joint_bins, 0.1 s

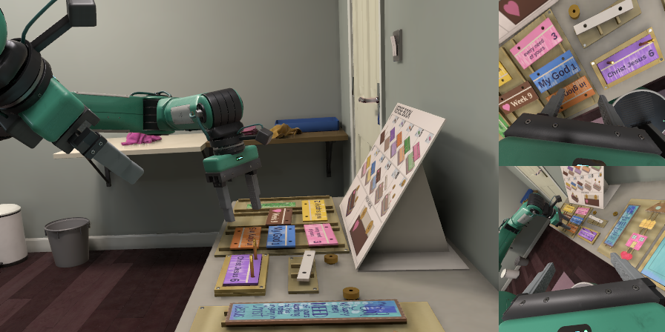R joints 56 33 -27 116 -89 87 18, 557 -89 283, 14 78 -60, 78 -47 -42, 110. L joints 75 60 -74 109 -104 90 18, 594 330 86, 15 2 -99, -50 -86 -9, 66. Torso joints 544. Camera 870 -590 354, -26 95 -18, 96 26 -6

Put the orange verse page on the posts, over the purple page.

128 128 128 128 128 128 128 255 128 130 127 124 134 129 92 154 128
